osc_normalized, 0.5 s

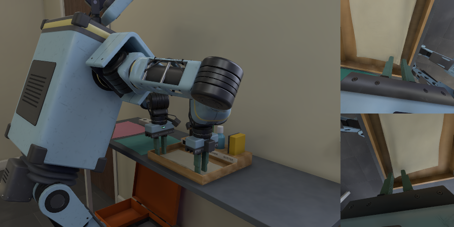R 278 -362 37, 1 3 -100, 100 0 1, 22. L 278 -136 34, 1 -3 -100, -100 1 -1, 22. Base. Camera -398 -1015 452, 62 75 -23, 77 -64 0

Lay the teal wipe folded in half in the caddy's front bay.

[0.035, 0.078, 0.364, -0.009, 0.003, -0.001, 0.55, 0.036, 0.074, 0.361, -0.004, -0.002, 0.000, 0.55, 0.000, 0.000, 0.000]
